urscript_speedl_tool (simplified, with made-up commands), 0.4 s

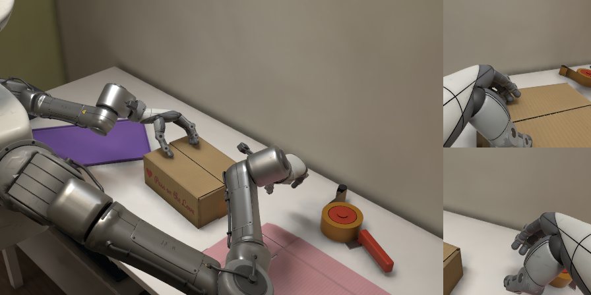R 156 905 1211, -15 91 39, 77 -14 62, 45, tips 14 20 134, 25 82 135, 6 81 135, -11 82 131. L -104 919 1400, 48 76 -44, -77 11 -63, 68, tips 12 -10 134, 25 -94 136, 6 -95 135, -9 -95 131. Base. Camera 1046, 1 55 84, 100 -1 0

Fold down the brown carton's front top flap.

right: speedl(in_tool([-0.221, 0.127, -0.052, 0.07, -0.31, 0.30]), a=5)
right: rq_move(143)
right: set_thumb([0.000, 0.000, 0.000])
right: set_index([0.000, 0.000, 0.000])
right: set_middle([0.000, 0.000, 0.000])
right: set_ring([0.000, 0.000, 0.000])
left: speedl(in_tool([0.000, 0.000, 0.000, 0.00, 0.00, 0.00]), a=5)
left: rq_move(77)
left: set_thumb([0.000, 0.003, 0.000])
left: set_index([0.000, -0.002, 0.000])
left: set_middle([0.000, -0.003, 0.000])
left: set_ring([0.000, 0.000, 0.000])
set_base([0.000, 0.000, 0.000])
